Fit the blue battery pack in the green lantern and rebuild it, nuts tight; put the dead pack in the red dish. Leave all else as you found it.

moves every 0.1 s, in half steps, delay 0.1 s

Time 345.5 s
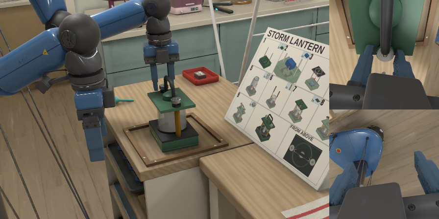C524 R462597428501600500510499400094e391564457 L494602518500600501406500466035e422558547

L494500495499384498500
L495500493499394498480
L498498497500434500500
L500498500500486500500
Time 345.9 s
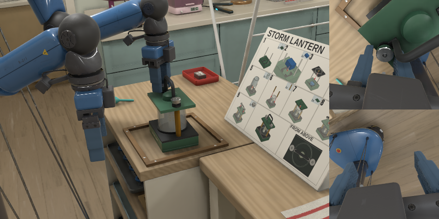C524 R462597428501600500510499400094e391564457 L493602517500600500459500409035e421558547

L502500503500546500500
L503500505500592500500
L506500505501612502500
L508500504501616502500
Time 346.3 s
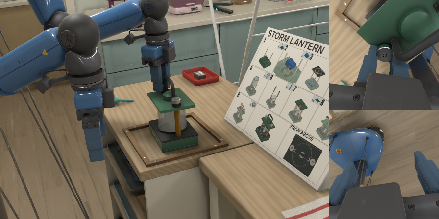C524 R462597428501600500510499400094e391564457 L494602517500600500425500434024e422558547

L509500503500616500500
L508500502500616500500
L509500499500616500500
L509500499500608500500
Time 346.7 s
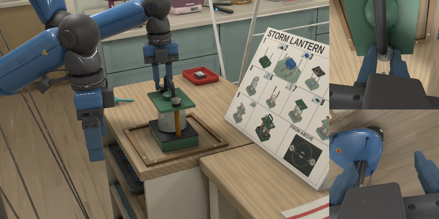C524 R462597428501600500510499400094e390564457 L495602518500600500402500518024e423558547

L506500498500566500500
L503500501500522500500
hold
hold
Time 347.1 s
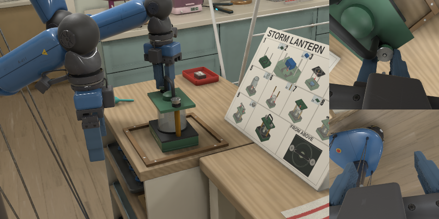C524 R462597428501600500510499400094e390564457 L496602517500600500417500556024e423557547

L501500502500498500511
L501500502500490500500
L498500501500450500500
L495500503500406500500
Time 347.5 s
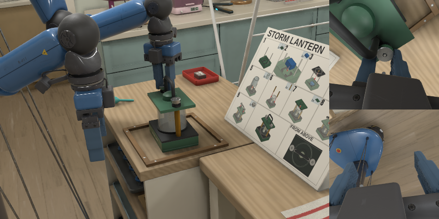C524 R462597428501600500510499400094e391564457 L496602518500600500409500541035e423557547

L491500501500388500500
L490500500500390500500
L493500500500416500500
L496500501500446500500
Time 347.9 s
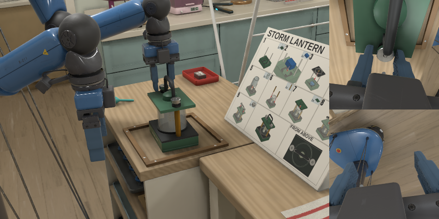C524 R462597428501600500510499400094e391564457 L494602518500600500406500466035e422558547

L497500499500460500500
L498500497500462500500
L498498497500462500500
L497498499500458500500
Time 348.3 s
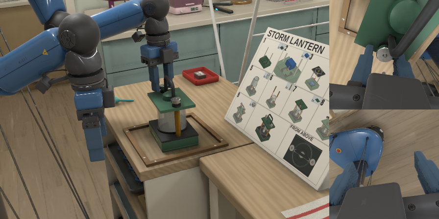C524 R462597428501600500510499400094e391564457 L494602517500600501421500439035e421558547

L496500498500430500500
L495500493500408500480
L497500495500436500500
L500498500500486500500
